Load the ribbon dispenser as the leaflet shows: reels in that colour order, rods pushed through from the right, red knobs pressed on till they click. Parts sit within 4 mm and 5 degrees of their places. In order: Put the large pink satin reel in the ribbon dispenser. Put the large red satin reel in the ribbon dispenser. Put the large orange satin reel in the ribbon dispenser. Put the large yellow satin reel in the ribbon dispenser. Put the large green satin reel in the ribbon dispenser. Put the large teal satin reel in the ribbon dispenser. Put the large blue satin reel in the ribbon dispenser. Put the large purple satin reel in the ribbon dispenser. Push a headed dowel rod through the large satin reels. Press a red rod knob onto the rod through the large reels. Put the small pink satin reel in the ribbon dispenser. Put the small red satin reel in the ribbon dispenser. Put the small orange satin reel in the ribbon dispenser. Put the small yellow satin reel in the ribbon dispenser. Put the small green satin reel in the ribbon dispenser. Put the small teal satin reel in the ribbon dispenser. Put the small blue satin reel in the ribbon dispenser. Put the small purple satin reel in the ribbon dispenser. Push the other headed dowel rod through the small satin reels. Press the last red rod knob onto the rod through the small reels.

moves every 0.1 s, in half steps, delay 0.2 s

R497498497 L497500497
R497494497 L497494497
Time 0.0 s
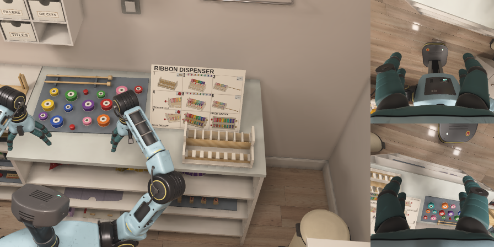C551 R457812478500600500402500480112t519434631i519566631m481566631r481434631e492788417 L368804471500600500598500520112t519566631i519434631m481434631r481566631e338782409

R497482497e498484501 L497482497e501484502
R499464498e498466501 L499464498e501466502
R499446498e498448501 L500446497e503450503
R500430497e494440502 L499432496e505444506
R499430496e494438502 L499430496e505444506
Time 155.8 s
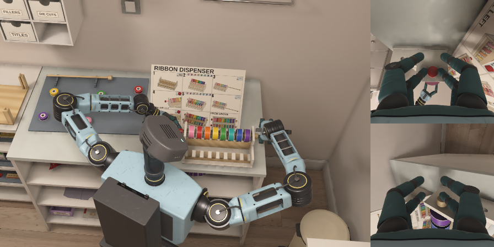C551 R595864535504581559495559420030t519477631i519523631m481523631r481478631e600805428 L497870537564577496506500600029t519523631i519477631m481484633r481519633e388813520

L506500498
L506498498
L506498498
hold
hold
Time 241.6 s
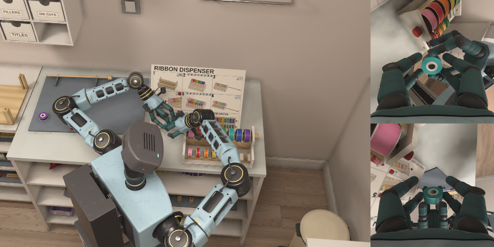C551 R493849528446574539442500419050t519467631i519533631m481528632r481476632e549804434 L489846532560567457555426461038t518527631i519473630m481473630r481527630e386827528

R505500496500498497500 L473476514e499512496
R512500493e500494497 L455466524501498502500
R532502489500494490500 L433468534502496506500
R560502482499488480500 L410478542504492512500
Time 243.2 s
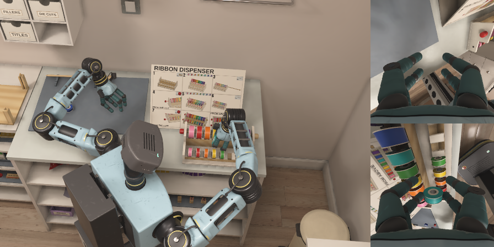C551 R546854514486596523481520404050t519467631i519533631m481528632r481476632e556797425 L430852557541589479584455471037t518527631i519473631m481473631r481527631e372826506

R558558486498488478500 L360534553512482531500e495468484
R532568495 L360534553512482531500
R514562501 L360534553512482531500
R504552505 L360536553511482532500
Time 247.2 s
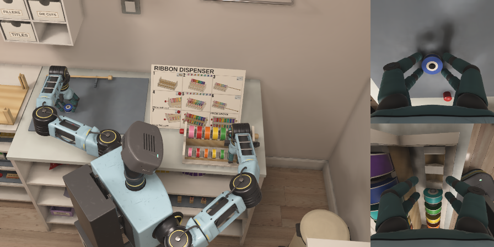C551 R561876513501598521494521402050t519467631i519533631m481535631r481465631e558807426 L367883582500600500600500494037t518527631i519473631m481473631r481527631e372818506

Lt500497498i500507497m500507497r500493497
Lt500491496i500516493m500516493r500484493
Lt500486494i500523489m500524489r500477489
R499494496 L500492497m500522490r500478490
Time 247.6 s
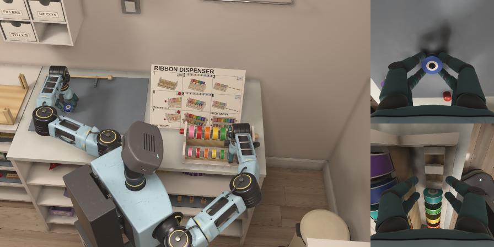C551 R561876513501598521494521402050t519467631i519533631m481535631r481465631e558807426 L367883582500600500600500494023t519519632i519480632m481480632r481520632e372818506

R499482493 L500480497i500520491r500479491
R494464492501502502500 L506464495499502498500m500520491e500496500
R485444491501504507500 L520448489499504496500e497496497
R463436496501508514500 L542442479497506490500
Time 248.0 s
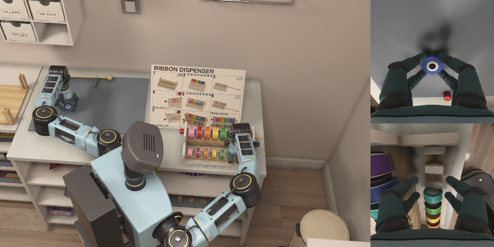C551 R561875513501598521494521402050t519467631i519533631m481535631r481465631e558806426 L367882583500600500600500494019t519518630i519483630m481482631r481518631e372818506

R437436505502512522500 L570442466495510484500
R410446514503516529500 L597448454492514478500
R388456521502520534500 L615454448489518473500
R375464524502522537500 L625458444489520470500e494510487
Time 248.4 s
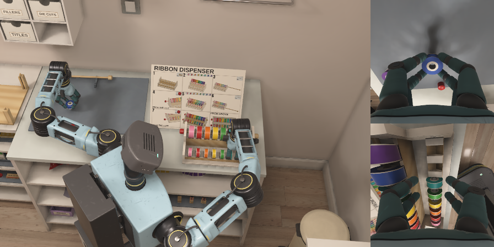C551 R557867513497598521490521403050t519467631i519533631m481535631r481465631e558802425 L372874580504600499600496491019t519518630i519483630m481482631r481518631e371817504

R367468526502522537500 L630462441488520469500e497516490
R364470526503522539500 L633462441488520469500e498516494
R362470527503522539500 L633462438486520467500e499518498
R364470526504522540500 L633460438486520467500e501518504
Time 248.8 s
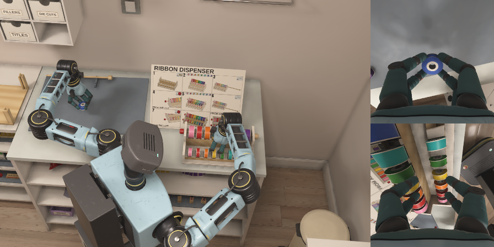C551 R538860517482595524475519405050t519467631i519533631m481535631r481465631e555801427 L391867572517598493597482482019t519518630i519483630m481482631r481518631e370817500

R362472527504522540500 L634462440488520466500
R362472527504522540500 L634462440488520466500
R362472527503522539500 L634462440488520466500
R367472526503522539500 L634462440486520467500
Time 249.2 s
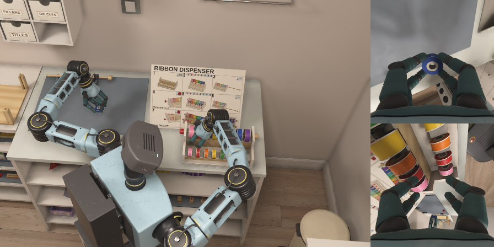C551 R517856521466590528460514409050t519467631i519533631m481535631r481465631e552801431 L412861563531594485590466474019t519518630i519483630m481482631r481518631e370820500

R374474526505522537500 L633462438486520467500e510516528
R388476521504518533500 L634462440488520466500e515518537
R413482517503514526500e477500519 L634462440488520466500e516518541
R441488510502510519500 L634462440488520466500e521516545
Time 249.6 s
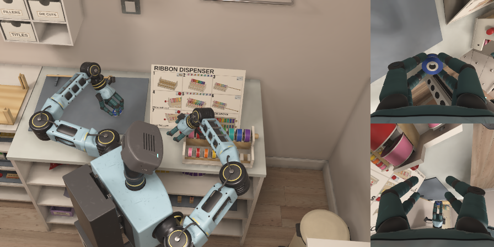C551 R496852526453581534448506415050t519467631i519533631m481535631r481465631e548802435 L433856555544586475580450467019t519518630i519483630m481482631r481518631e371821503

R467492504 L634462440486520467500e522508549
L628466439489518470500e526506551
L621470440490516475500
L607476441494512479500
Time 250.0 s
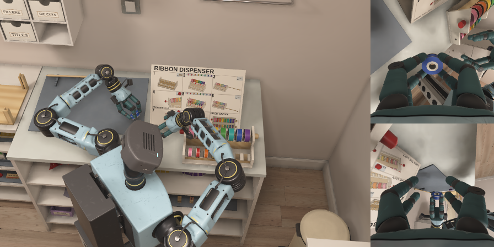C551 R484849529446575538442500418050t519467631i519533631m481535631r481465631e545802437 L451851547553578466568437463019t519518630i519483630m481482631r481518631e373824510

L589484445
L570492453
L551496464498500494500
L531498475
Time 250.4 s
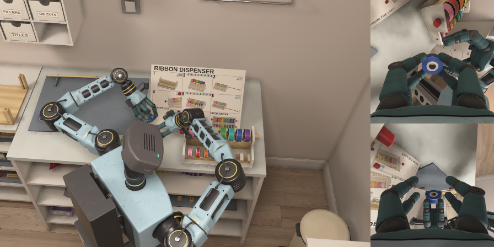C551 R483849529445574539442500419050t519467631i519533631m481535631r481465631e545802437 L472846537559569458556427460019t519518630i519483630m481482631r481518631e378824517

L517498483
L508498491
hold
hold
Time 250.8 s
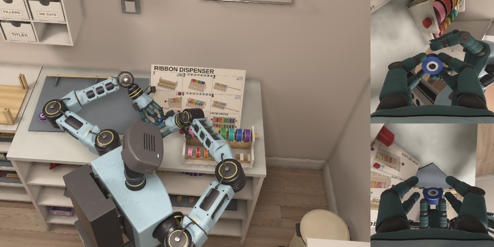C551 R483849529445574539442500419050t519467631i519533631m481535631r481465631e545802437 L478846533560567457555426461019t519518630i519483630m481482631r481518631e379823519

hold
Rm500492500r500508500
Rm500488500r500512500
hold
Rm500492499
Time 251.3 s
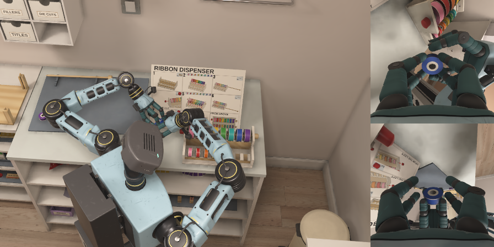C551 R483849529445574539442500419050t519467631i519533631m481533632r481467631e545802437 L478846532561567457554426461019t519518630i519483630m481482631r481518631e379823520

Rm500488498r500506499
Rm500487497r500509498 Lt499488495i501520491m501520491r501479490
Rr500512497 Li501520491m501520491r501479490
Rr500515496 Li501520491m501520491r501479490
Rr500515496 Li501520492m501520492r501479491
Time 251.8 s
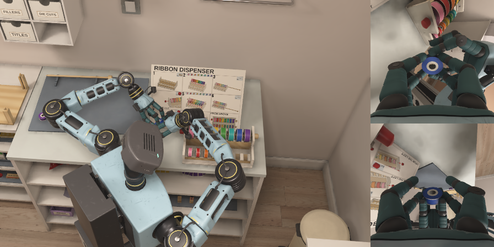C551 R483849529445574539442500419050t519467631i519533631m481527632r481474632e545802437 L478846532561567457554425461019t519518630i519483630m481482631r481518631e379823520

Rr500516496 Li501520492m501520491r501479491
Li501520492m501520491r501479491
Li501520491m501520491r501479491
Li501520491m501520491r501479491
Li501520491m501520491r501479491
Lt499491497i501515494m501516494r501484494
Lt500497499i500505498m500505498r500494498
Lt500501500i500499500m500499500r500501500
Lt500503500i500497500m500497500r500503500
Lt500505500i500496500m500496500r500505500
Lt500508500i500492500m500493500r500507500
Lt500508501i500492500m500493500r500508500
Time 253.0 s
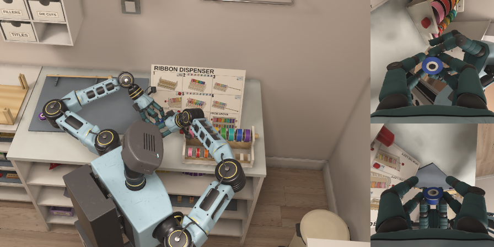C551 R483849529445574539442500419050t519467631i519533631m481528632r481476631e545802437 L478846532561567457554425461024t519520630i519480631m481479631r481521631e379823519

Lt500504501i500495500m500496500r500505500
L499498498r500501500
L493490504
R502500496 L484482508
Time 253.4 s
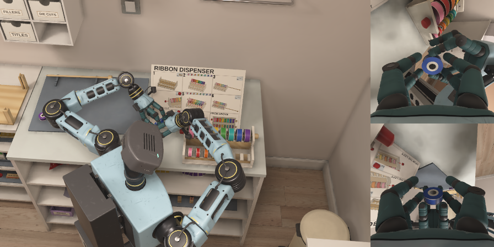C551 R483849529445574539442500419050t519467631i519533631m481528632r481476631e545802437 L478846532561567457554425461039t519528631i519473631m481473631r481528631e379823519

R509500495500498497500 L464470519501500502500
R522500492499496493500 L445464527501498504500e490508485
R553502485499492486500 L418470533503494510500e480510470
R584502480499488477500 L396486533504492515500e476514458
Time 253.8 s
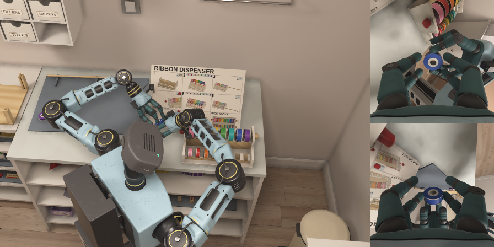C551 R484849529445574539442500419050t519467631i519533631m481528632r481476631e545802437 L476844534561567457554426461038t519527631i519473631m481473631r481527631e379823519

R614506472499482470500 L377504533506488521500e470510444
R634506468498480466500 L365518530508486522500
R644508465497478461500 L358526531509484526500
R649508464497476461500 L355530531509484526500
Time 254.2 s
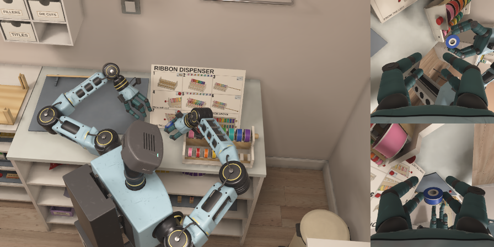C551 R497850526452581535448506415050t519467631i519533631m481528632r481476631e548801435 L459841540558572462562431462039t519527631i519472631m481473631r481527631e375825513

R650508463496476460500 L352530530508484529500
R653508463496476460500 L352530530508484529500
R652508461496476460500 L352532530508484529500
R652508461496476460500 L353532529510484528500e486468452
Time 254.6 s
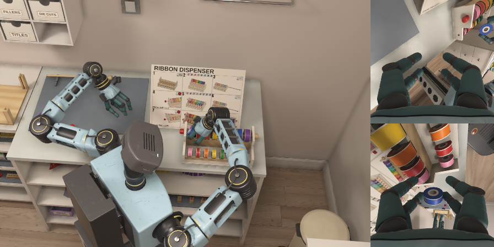C551 R520852521465589529461514409050t519467631i519533631m481528632r481476631e553800430 L437846546551581470573441466039t519527631i519472631m481473631r481527631e370825502

R653508463497478458500 L353532529510484528500
R650508463497478458500 L352530530510484528500
R649512464496478460500 L352530530510484528500
R637518466497478461500 L352532530508484529500
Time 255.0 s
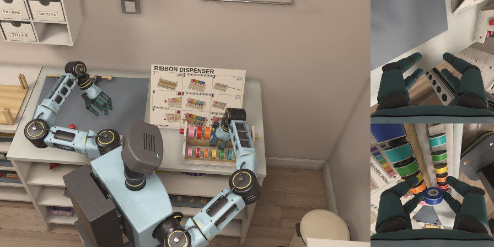C551 R544853515481595524476520405050t519467631i519533631m481528632r481476631e556799426 L414851551542588478583453470039t519527631i519472631m481473631r481527631e368822493

R614534472498482468500 L352532530510484531500
R586550482498488476500 L352532530510484531500e499486493
R552564491 L352532530511482530500e500492503
R527568501 L352532530510482528500
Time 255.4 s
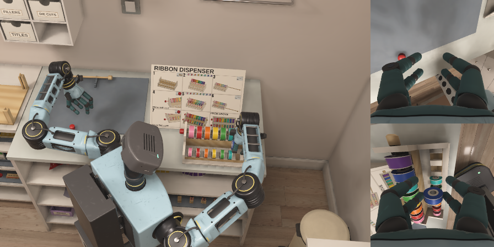C551 R565857511497598522491521403050t519467631i519533631m481528632r481476631e558800423 L392856557531594486591467476039t519527631i519472631m481473631r481527631e367819490

R511558504499498496500 L352534530510484528500
R504544505 L352534530510484531500
L353532529510484531500
R500512500 L358532528511484530500
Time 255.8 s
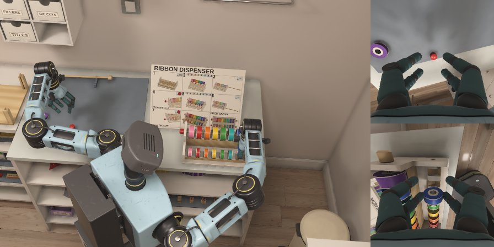C551 R570867511501598521494521402050t519467631i519533631m481528632r481476631e559804424 L369862562519598492597480483039t519527631i519472631m481473631r481527631e367817490

L374536526509486526500
L394538519508488522500
L426534514505492516500e506516521
L457528507504494512500e503516510
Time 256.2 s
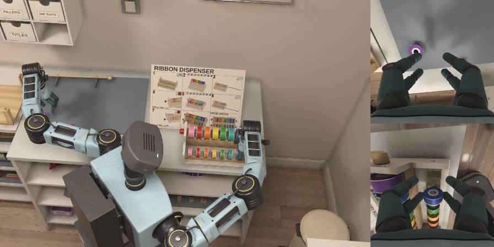C551 R570869511501598521494521402050t519467631i519533631m481528632r481476631e559806424 L348867567506600498599494491039t519527631i519472631m481473631r481527631e368816495

L478518502
hold
hold
hold
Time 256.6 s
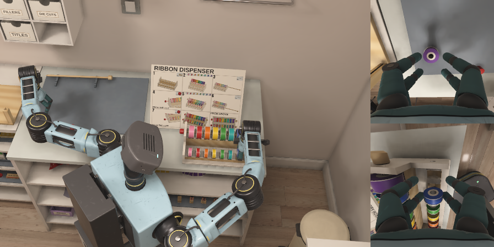C551 R570869511501598521494521402050t519467631i519533631m481528632r481476631e559806424 L340872568501600499600499494039t519527631i519472631m481473631r481527631e369818498

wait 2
R499506498 L499514498
R500516500 L499528498
R500526503 L499542498
R499534506 L500548497
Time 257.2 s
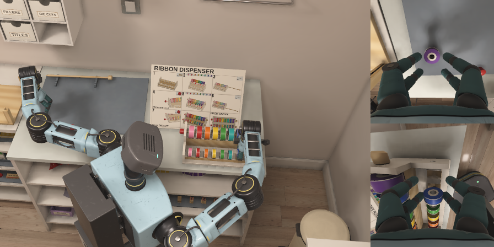C551 R570870511501598521494521402050t519467631i519533631m481528632r481476631e559806424 L340872568500600500600500494039t519527631i519472631m481473631r481527631e369818498

R499530506 L500546497
R500524503 L500538497
hold
hold
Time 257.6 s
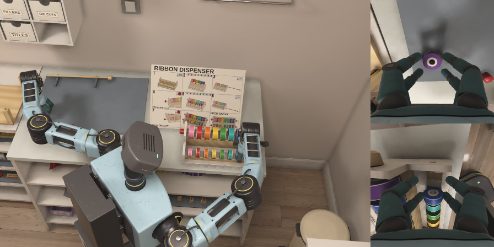C551 R570874512501598520494520402050t519467631i519533631m481528632r481476631e559809426 L340879569500600499600500494039t519527631i519472631m481473631r481527631e369821498

L500504497
hold
L500500497
hold
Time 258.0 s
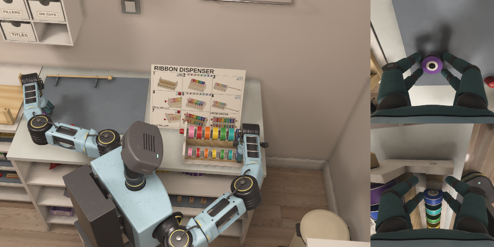C551 R570876513501598520494521402050t519467631i519533631m481528632r481476631e558810426 L340882569500600500600500494039t519527631i519472631m481473631r481527631e369822498

Rm500506500r500491500
Rm500510500r500488500
Rm500513500r500487500
Rm500507500r500490500
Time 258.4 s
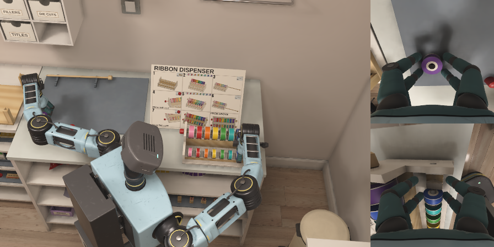C551 R570876513501598521494521402050t519467631i519533631m481530632r481473631e558810426 L340883569500600500600500494039t519527631i519472631m481473631r481527631e369822498

Rm500500499r500497500
Rm500496499r500501500
hold
Rr500503500
hold
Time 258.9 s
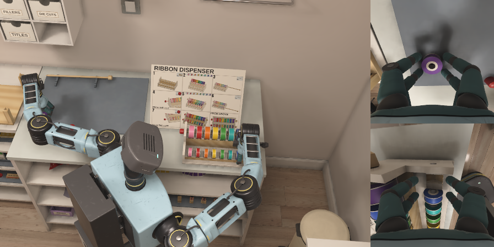C551 R570876513501598521494521402050t519467631i519533631m481536631r481464632e558810426 L340883568500600500600500494039t519527631i519472631m481473631r481527631e369822498

Rm500499500
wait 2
Rt500492500i500508500m500507500r500493499 Lt500488500i500511500m500511500r500489500
Lm500512500
Ri500507500 Lt500488500i500512500m500512500r500489500
Rr500497500 Lt500499500i500501500m500501500r500499500
